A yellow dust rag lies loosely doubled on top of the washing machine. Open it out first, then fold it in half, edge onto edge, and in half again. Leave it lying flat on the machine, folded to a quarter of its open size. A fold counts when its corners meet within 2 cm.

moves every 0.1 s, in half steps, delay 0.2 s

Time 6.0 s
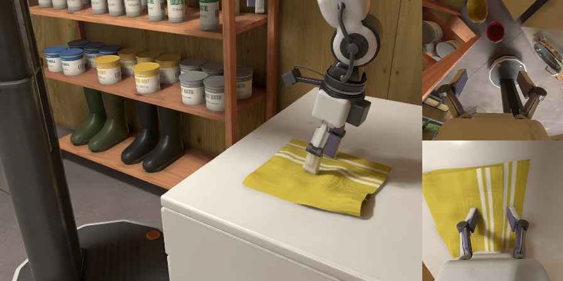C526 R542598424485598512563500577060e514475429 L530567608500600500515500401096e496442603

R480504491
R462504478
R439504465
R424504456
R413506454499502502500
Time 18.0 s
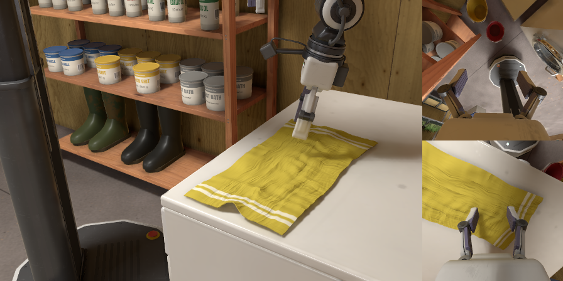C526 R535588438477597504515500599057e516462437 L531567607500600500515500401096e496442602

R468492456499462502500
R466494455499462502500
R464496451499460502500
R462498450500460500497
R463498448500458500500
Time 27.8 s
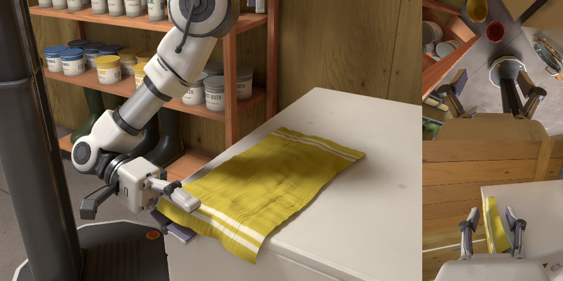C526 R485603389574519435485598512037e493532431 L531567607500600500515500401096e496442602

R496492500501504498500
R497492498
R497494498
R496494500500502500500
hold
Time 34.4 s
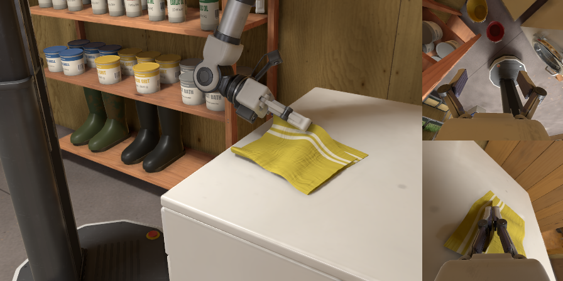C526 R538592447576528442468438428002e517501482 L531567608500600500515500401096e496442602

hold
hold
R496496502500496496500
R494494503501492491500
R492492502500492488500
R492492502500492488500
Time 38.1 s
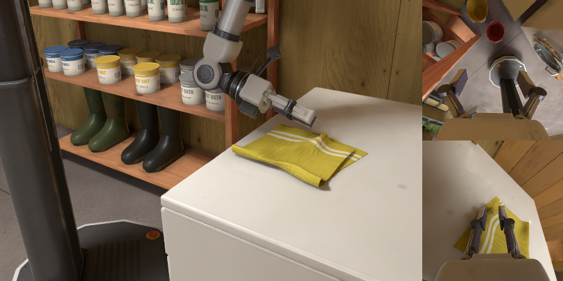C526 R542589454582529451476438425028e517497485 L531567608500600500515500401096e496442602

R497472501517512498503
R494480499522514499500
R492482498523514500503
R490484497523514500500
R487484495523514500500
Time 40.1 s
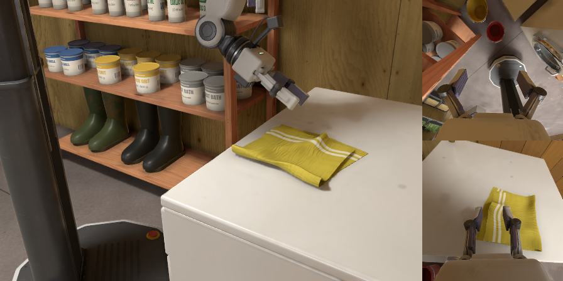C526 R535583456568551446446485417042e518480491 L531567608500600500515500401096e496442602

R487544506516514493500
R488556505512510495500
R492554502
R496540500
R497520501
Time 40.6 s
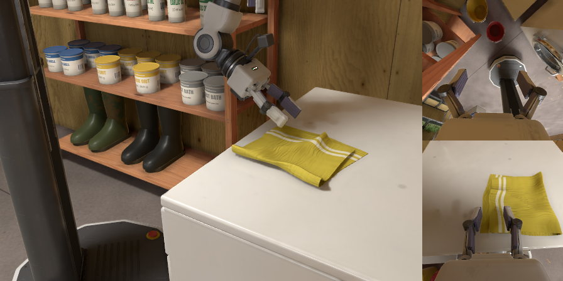C526 R532594457565554446436499423045e517490492 L531567608500600500515500401096e496442602

R497510501
R498510499503500502497
R498510499503500502509
hold
hold
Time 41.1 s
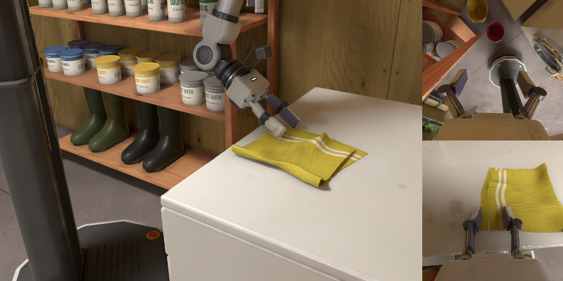C526 R532596458565553445436499423043e516492492 L530567608500600500515500401096e496442602

hold
hold
hold
R502508501504500500495
R502508504504500500490
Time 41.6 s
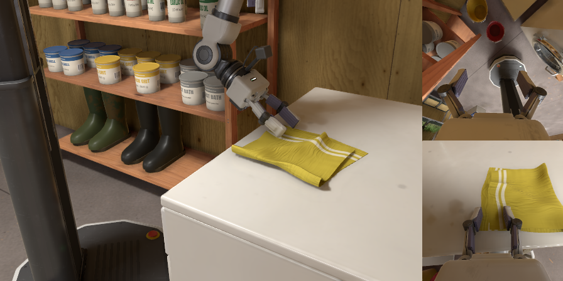C526 R532596458565553445436498423044e516492492 L531567608500600500515500401096e496442602

R504508505
R504508505503500502494
R506508506
R504508505
hold
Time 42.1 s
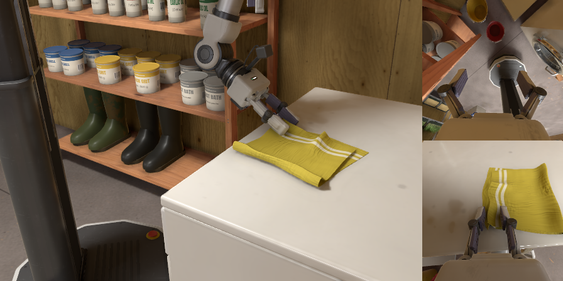C526 R533596459564553444436498424030e516492494 L531567608500600500515500401096e496442602

hold
R500508500
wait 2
R498508496504498500506
R495508493504498500514
R493508489
R491508488503500502500
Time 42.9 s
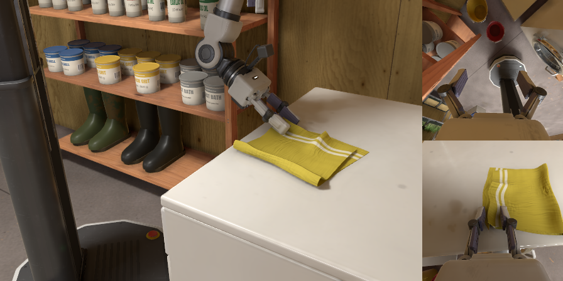C526 R533596459565553445436499423041e516492493 L531567608500600500515500401096e496442602

R493504489
R493502492502500504492
R495502493
R492502493502500501490
R492502491
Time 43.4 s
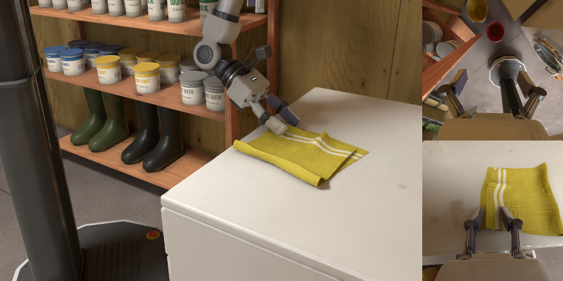C526 R532596458565554446436500423036e517492492 L531567608500600500515500401096e496442602

R492502491500500500493
R492502491
R492502491501500503492
R492502491
R493502492
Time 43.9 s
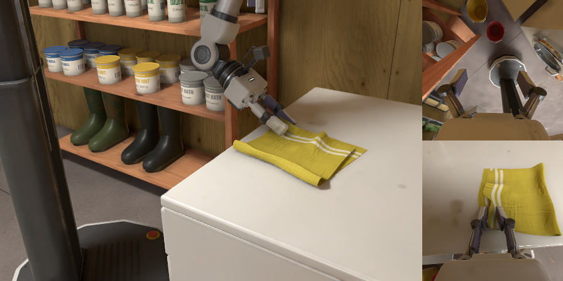C526 R531596456565553446436500423019e517492490 L531567608500600500515500401096e496442602

R495502493500500500500
hold
hold
hold
R500496496
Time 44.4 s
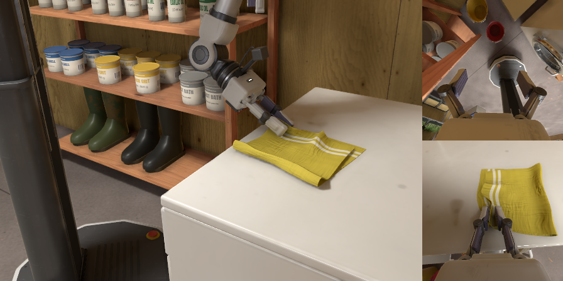C526 R530596455565554446436499423015e517492490 L531567608500600500515500401096e496442602

R501492494
R506486490
R509486489
R505488491
hold
hold
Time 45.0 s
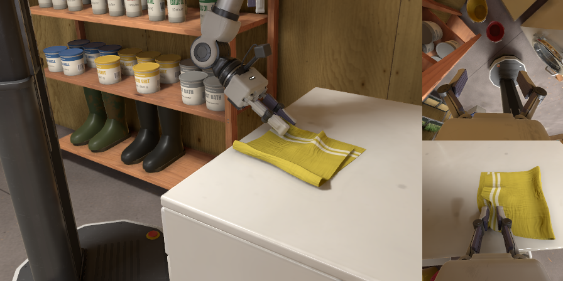C526 R531594453565554446436499423016e518490487 L531567608500600500515500401096e496442602

hold
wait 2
R502498501500500500493
R503498502500500500484
hold
hold
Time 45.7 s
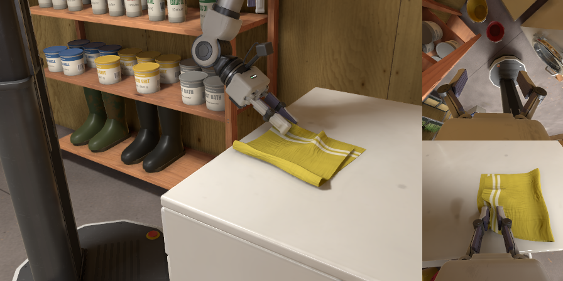C526 R532594454565554446436499423005e518489487 L531567608500600500515500401096e496442602

hold
R498498499
R498492499
R497486498
R494482494
R494484494
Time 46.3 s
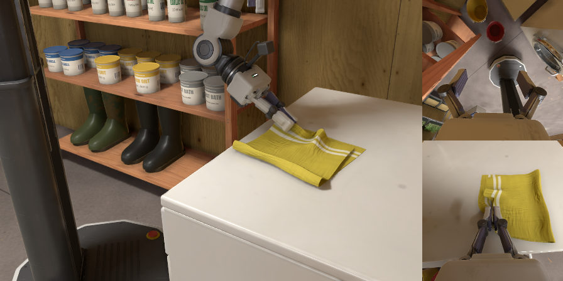C526 R532592454565554446436499423003e518488487 L531567608500600500515500401096e496442602

R496488495
hold
hold
hold
R501500505512500491500
R504500509523500481500
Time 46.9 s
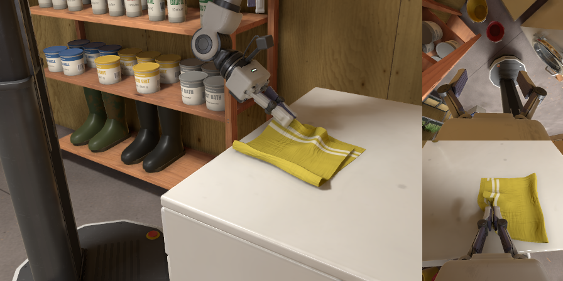C526 R532590453565554446436500423003e519486487 L531567608500600500515500401096e496442602

R501506505521500484500
R498512499507500495500
R494516494491500508500
R492514493478500517513
R493508496480500514500
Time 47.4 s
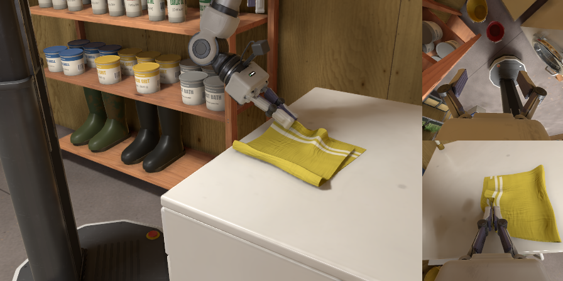C526 R532592453568554451436510423003e519489485 L531567608500600500515500401096e496442602

R495502497
R500498496
R508496491
R517496487
R519498483
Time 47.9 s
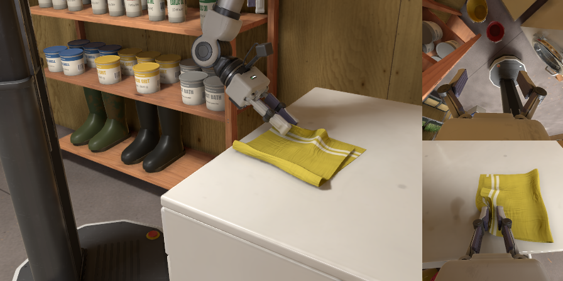C526 R532594452565554446436499423016e519489486 L531567608500600500515500401096e496442602

R514500487
hold
R498498499
hold
hold
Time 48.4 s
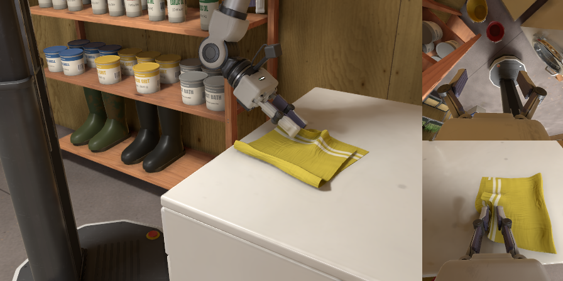C526 R535594450565554446436499423016e519488482 L531567608500600500515500401096e496442602

R502494497
R507492492500500500492
R507494492
hold
R500498500
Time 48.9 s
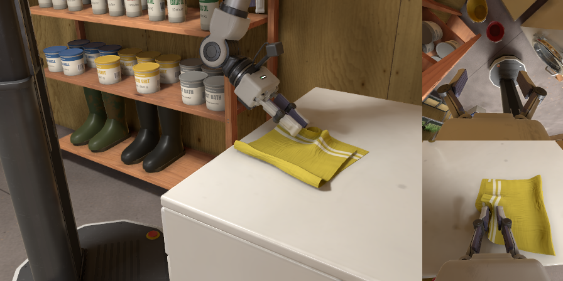C526 R536593449564554446436499423006e520487481 L531567608500600500515500401096e496442602

R500496500500500500495
hold
R498498499
hold
hold
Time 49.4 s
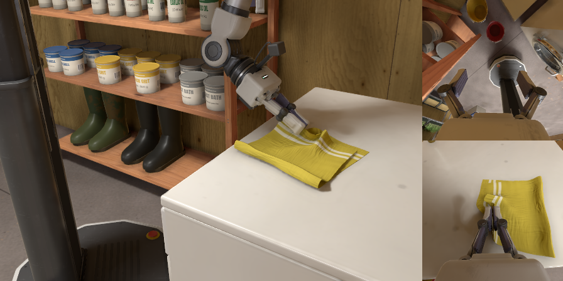C526 R536593449564554446436499423002e520487481 L531567608500600500515500401096e496442602

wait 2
R493492496
R489484491
R485478489
R485478489
hold
R495492497
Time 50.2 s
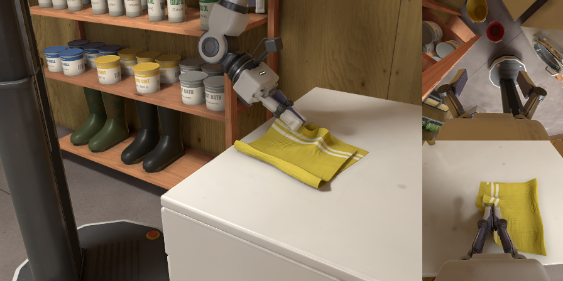C526 R534589447564554446436499423002e520484479 L531567608500600500515500401096e496442602

hold
R498498499
hold
R501500503507500495500
R506502510518500485500
R510506515527500477500
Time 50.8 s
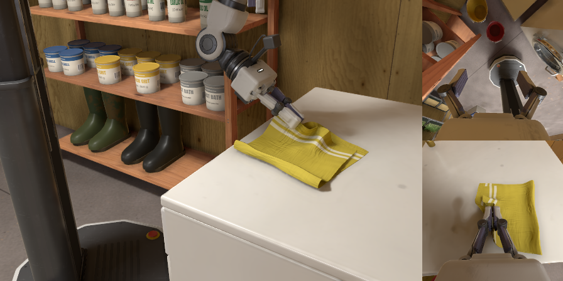C526 R534589446565554446436500423002e520484478 L531567608500600500515500401096e496442602

R514510520530500476500
R511514518524498482500
R506518510513498489500
R499520502
R492518493
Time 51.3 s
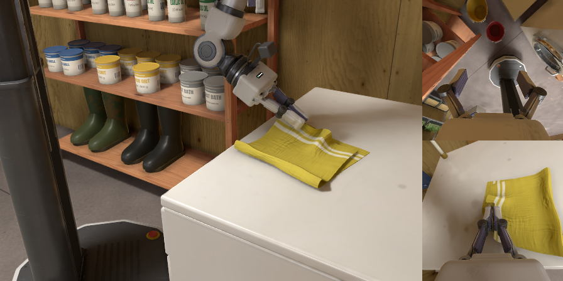C526 R537591450573553457438525425002e520489476 L531567608500600500515500401096e496442602

R490514490494500506500
R490512490483500513500
R492508493475500520510
R494506499469502526507
R499504502475502523520
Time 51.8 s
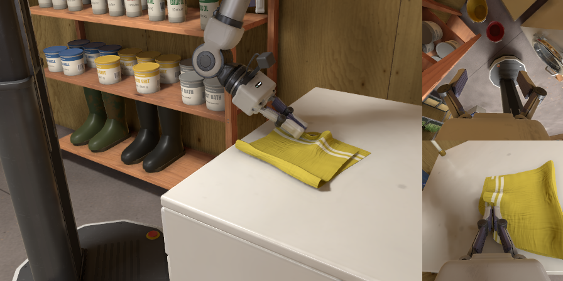C526 R536595449572553454438518424002e520491477 L531567608500600500515500401096e496442602

R503498506486500513500
R503498506495500504522
R501496505
R500490500502502501505
R499478497504504505500
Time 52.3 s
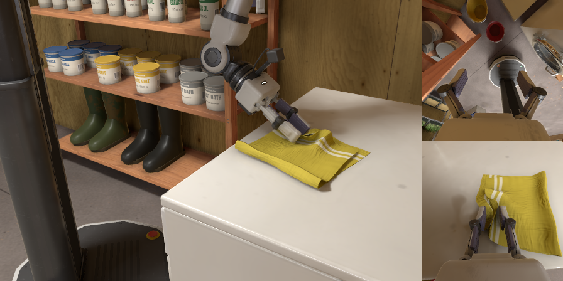C526 R536596450564554446436499423033e519490482 L531567608500600500515500401096e496442602

R501466494508508509508
R501458494511512513500
R501456494511512513504
R500464496510510510500
R499476497508508507500
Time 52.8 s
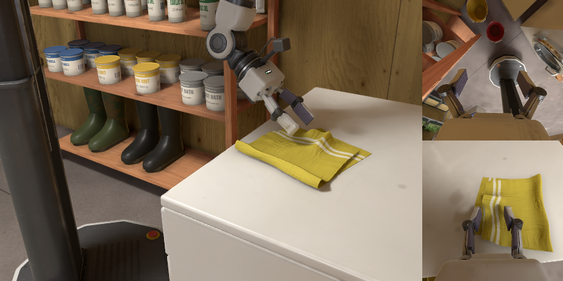C526 R537589449557562446432500427049e521477480 L531567608500600500515500401096e496442602

R499488497502504504500
hold
hold
hold
R497498498500506500500
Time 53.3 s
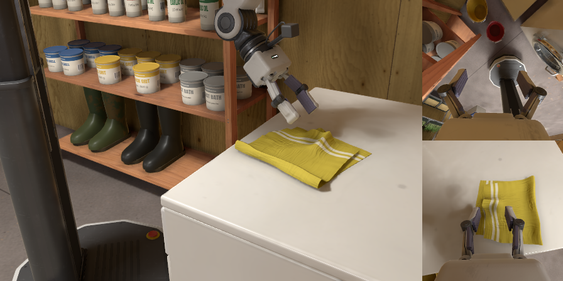C526 R537585448552566446429499430050e521471479 L531567608500600500515500401096e496442602

R497498494500514500503
R495498488500524500500
R494500487500532500504
R495500485500538500500
R493500484500540500500
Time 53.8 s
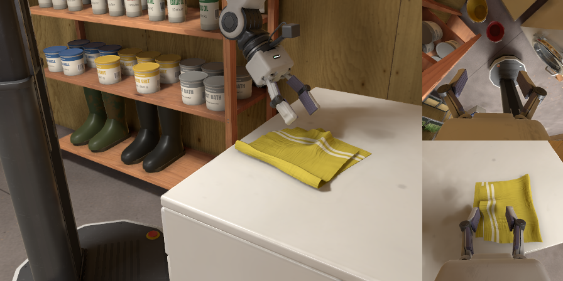C526 R537585446544566439419499441057e521471480 L531567608500600500515500401096e496442602

R492498482500540500503
R492500482500540500505
R492500482500542500500
R491502483500542500503
R491500483502542501500
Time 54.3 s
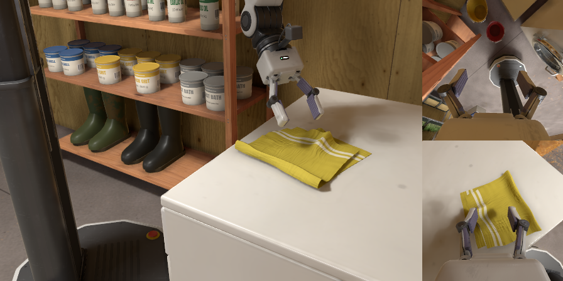C526 R536585442521566428404500472062e520471481 L531567608500600500515500401096e496442602

R490502481502542501503
R490500481500540500500
R490502481500540500500
R492502482500540500500
R491504483501540498504
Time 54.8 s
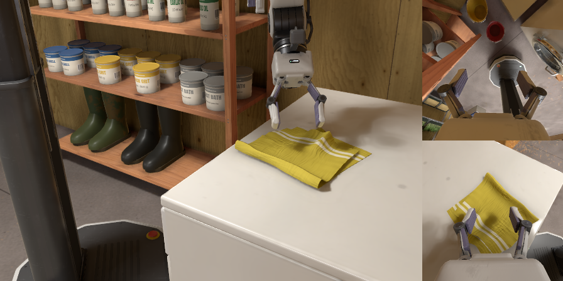C526 R534586438494567426400499507068e521472476 L531567608500600500515500401096e496442602

R491504483501538498500
R491504483500538500500
R493506484500536500500
R493508484501536498504
R492510486501534498500
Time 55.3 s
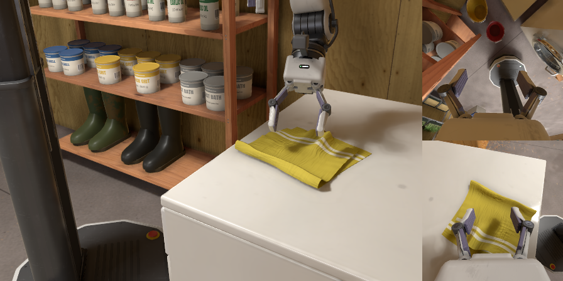C526 R532588434470567432408500540072e522477469 L531567608500600500515500401096e496442602

R490510485500534500503
R490512485500534500500
R490516485501532498500
R489524487501530498500
R485532489500526500500
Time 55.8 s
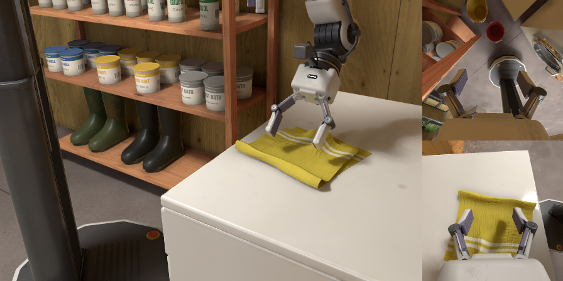C526 R531591430452568444424500565079e521483462 L531567608500600500515500401096e496442602

R486534492500520500500
R489530496500512500500
R492516498
hold
hold
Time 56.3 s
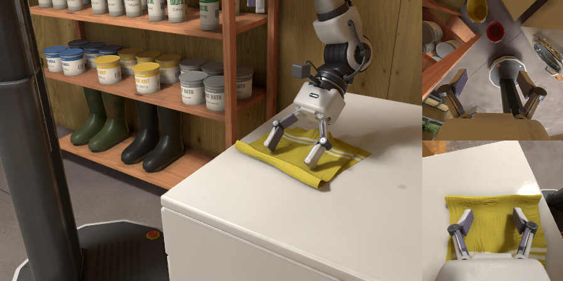C526 R529598429445568452434500576080e520492459 L531567608500600500515500401096e496442602

hold
hold
R495508497502508501500
R495508497502516501500
R493506496503526499500
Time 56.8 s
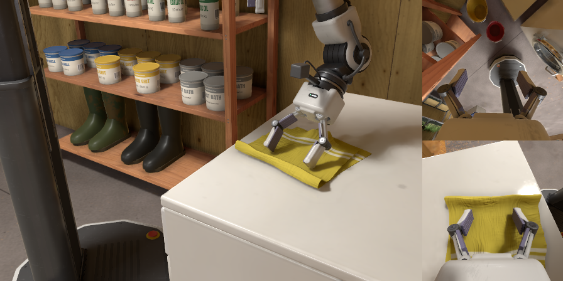C526 R529598429444568453435500576080e520493459 L531567608500600500515500401096e496442602

R491506495501532498500
R490506494500538500500
R490508494500540500500
R490508494500542500500
R490506494501544498500
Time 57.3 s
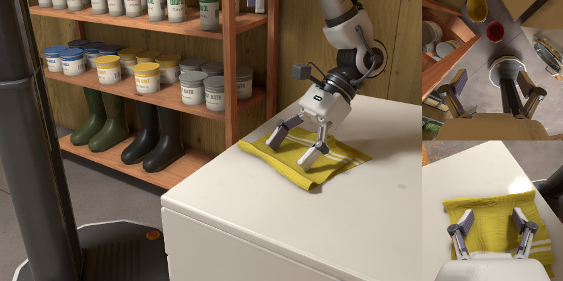C526 R528598428433568469458499591079e518497453 L531567608500600500515500401096e496442602

R488506493499544497500
R488506493498544499500
R488506493498544499500
R488506493498542499500
R488506493498542499500
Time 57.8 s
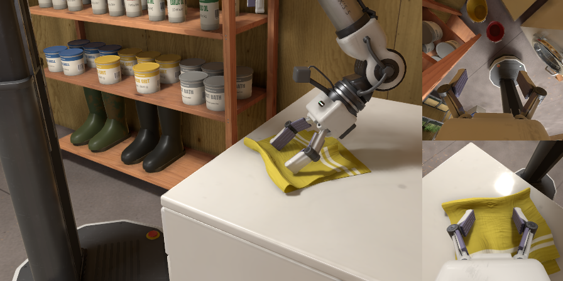C526 R526598427427568496493499600079e515503445 L531567608500600500515500401096e496442602

R489506491498544499500
R487506490498544499500
R485506489497544498500
R484506491496542500500
R486506492497542501500
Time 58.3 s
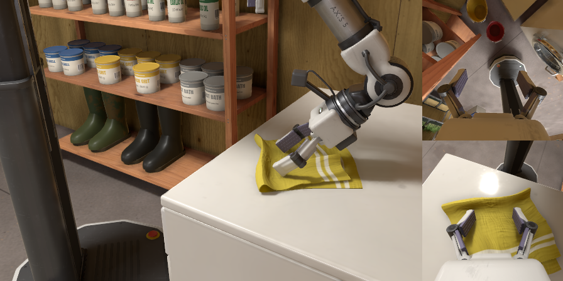C526 R524598425431568524532498595079e511505436 L531567608500600500515500401096e496442602

R486506492497544501500
R487506490497544501500
R485506489497544501500
R485506489497542501500
R484506491497542501500
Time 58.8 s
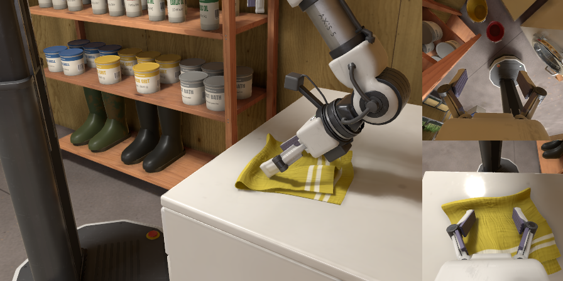C526 R523598423442568545560498580079e508503427 L531567608500600500515500401096e496442602

R485506489496544502500
R485506489496544502500
R485506487496544502500
R485506487496542502500
R483508486496542502500
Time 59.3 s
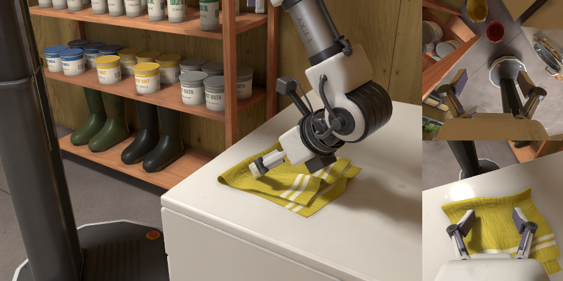C526 R520598421462568563585498553079e504498418 L531567608500600500515500401096e496442602

R483508486496542502500
R481506485496544502500
R481506482498544503500
R479506481498544503500
R478506478498542503500
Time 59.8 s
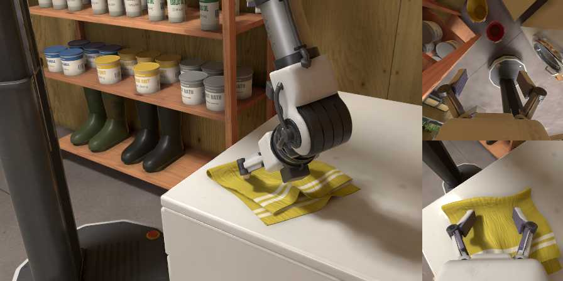C526 R517598417486568572598498520079e499493408 L531567608500600500515500401096e496442602

R475506479498542503500
R475506476498542503500
R473506475498544503500
R470506471498542503500
R467506469498542503500
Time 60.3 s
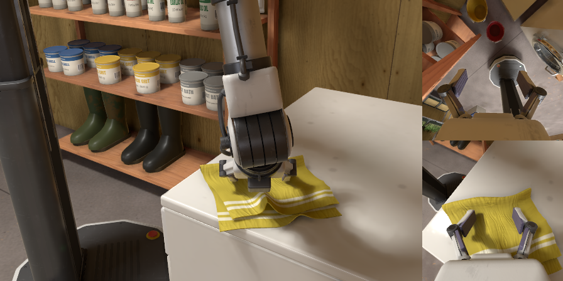C526 R512598411516568572598498481079e490488397 L531567608500600500515500401096e496442602

R464506463500542504500
R458506457500544504500
R450506450500540504500
R448506447500536504500
R455506451500524504500
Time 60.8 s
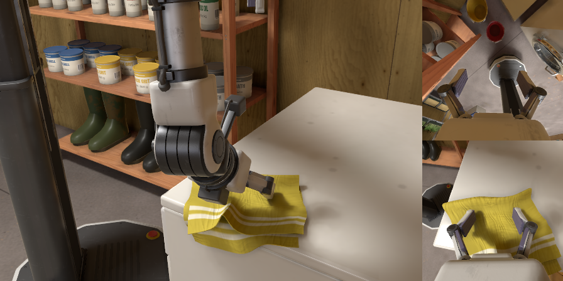C526 R504598401537568564587498451079e477486387 L531567608500600500515500401096e496442602

R464506463500516504500
R477506480
hold
hold
hold
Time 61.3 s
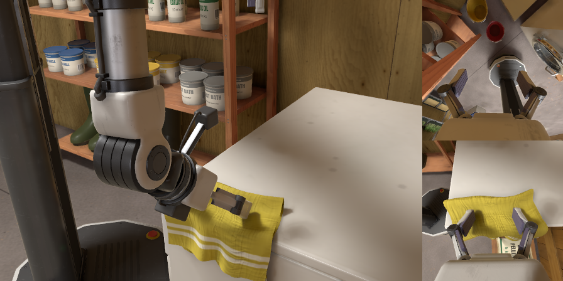C526 R497598393544568559580499440079e469486383 L531567608500600500515500401096e496442602

hold
hold
hold
hold
hold
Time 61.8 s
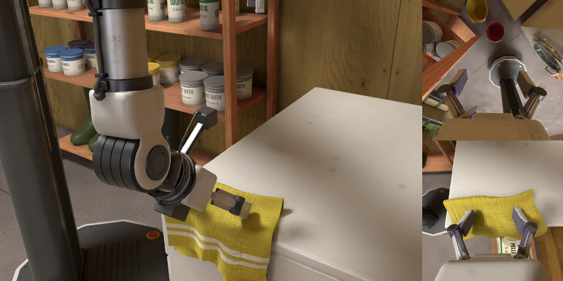C526 R497598393544568559580499440079e469485383 L531567608500600500515500401096e496442602

hold
hold
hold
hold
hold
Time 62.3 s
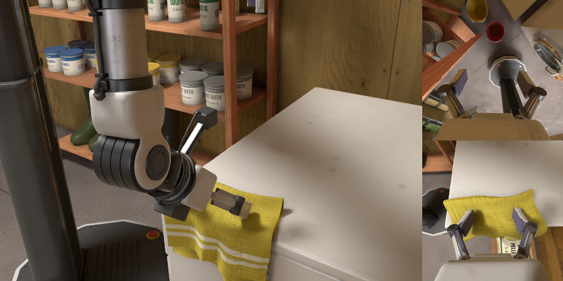C526 R497598393544568559580499440079e469485383 L531567608500600500515500401096e496442602

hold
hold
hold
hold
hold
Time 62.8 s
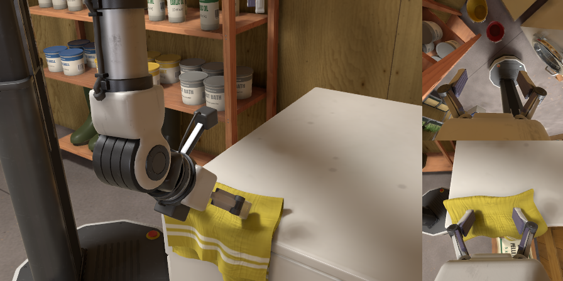C526 R497598393544568559580499440079e469485383 L531567608500600500515500401096e496442602

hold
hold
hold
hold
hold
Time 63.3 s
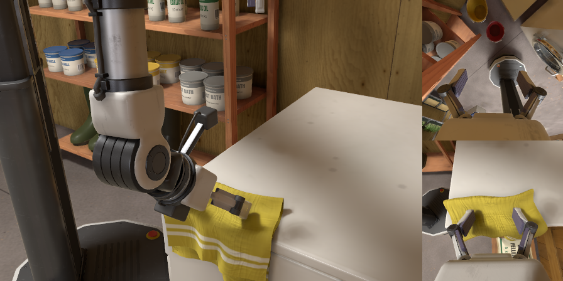C526 R497598393544568559580499440079e469485383 L531567608500600500515500401096e496442602

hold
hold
R509506512
R521506524
R534506541
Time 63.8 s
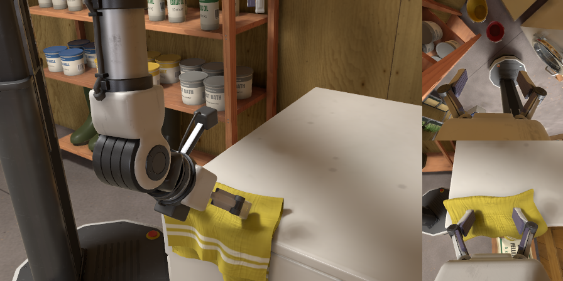C526 R498598394544568558580499440079e469485383 L531567608500600500515500401096e496442602

R543506553500500500496
R547506562500500500508
R545504566 L499500502
R539502564
R532502560
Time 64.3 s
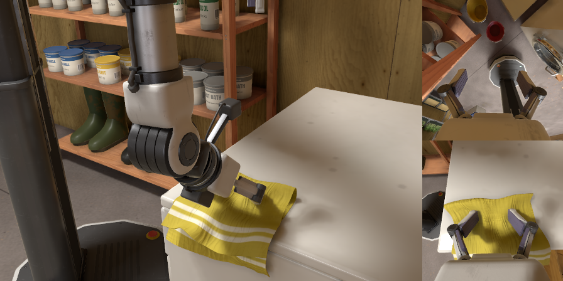C526 R508598404544568558580499440076e477484387 L531567608500600500515500401096e496442602

R522500550
R513500538
R507500525
hold
hold
